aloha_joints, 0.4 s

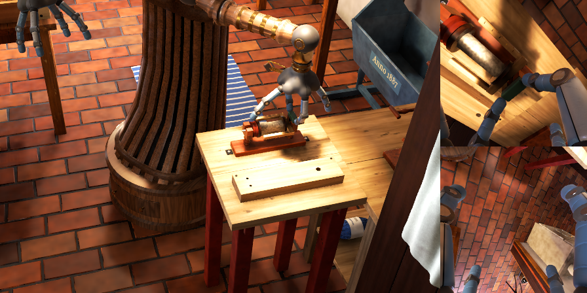R joints -16 9 -6 109 21 -103 -3, 570 44 329, 9 39 -92, 84 47 28, 195, tips 0 -110 179, 109 0 179, 0 109 179, -109 0 179. L joints -5 13 99 93 -13 -91 -41, 166 688 123, 0 0 -100, -60 -80 0, 46, tips 0 33 179, 140 0 161, 0 -32 178, -121 0 175. Torso joints 697. Camera 1534 1362 1312, -61 -43 -67, -60 80 4
[-0.095, 0.235, 1.724, 1.632, -0.230, -1.590, -0.713, 0.24, 0.000, 0.033, 0.179, 0.140, 0.000, 0.161, 0.000, -0.032, 0.178, -0.121, 0.000, 0.175, -0.272, 0.150, -0.097, 1.895, 0.360, -1.790, -0.056, 1.00, 0.000, -0.110, 0.179, 0.109, 0.000, 0.179, 0.000, 0.109, 0.179, -0.109, 0.000, 0.179, 0.697]

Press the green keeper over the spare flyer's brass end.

[-0.245, 0.305, 1.905, 1.820, -0.275, -1.666, -0.785, 0.37, 0.000, 0.049, 0.179, 0.141, 0.000, 0.160, 0.000, -0.048, 0.179, -0.136, 0.000, 0.165, -0.272, 0.151, -0.097, 1.895, 0.360, -1.791, -0.056, 1.00, 0.000, -0.110, 0.179, 0.109, 0.000, 0.179, 0.000, 0.109, 0.179, -0.109, 0.000, 0.179, 0.696]
